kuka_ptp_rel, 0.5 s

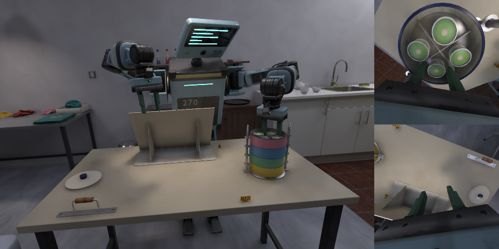R joints 148 37 -116 85 -64 82 9, 564 -236 1132, 11 8 -99, 53 -85 0, 50. L joints 126 39 -108 87 100 -90 -7, 542 270 987, -9 12 -99, -79 -61 0, 50. Torso joints 441. Base. Camera 1327 -128 1287, -96 4 -29, 6 100 -5

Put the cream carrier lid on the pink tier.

R: PTP_REL {A1 -0.07, A2 2.83, A3 -1.78, A4 1.71, A5 -1.75, A6 -0.83, A7 3.20}
R: GRIP(47.4)
L: PTP_REL {A1 3.86, A2 -0.29, A3 -0.55, A4 -0.51, A5 2.72, A6 -2.20, A7 -0.74}
